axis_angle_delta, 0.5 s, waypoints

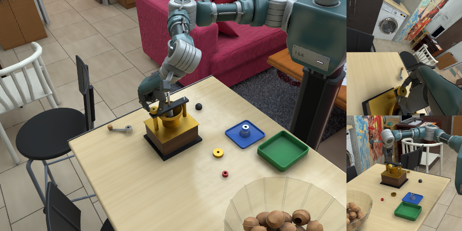R 622 -191 170, -1 0 -100, 51 -86 0, 8, tips 15 30 124, 16 63 125, 6 44 71, -10 40 63, -21 39 57. Camera 1013 424 796, -45 -59 -67, -76 65 -7

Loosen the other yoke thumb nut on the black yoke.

position: 0.1 -0.1 -0.1; rotation: 0.01 0.00 1.00 50.9; gripper: 0.0; thumb: 0.1 1.6 -0.5; index: 0.2 -1.6 -0.5; middle: 0.0 0.0 -0.6; ring: 0.0 0.0 -0.5; little: 0.0 0.1 -0.4
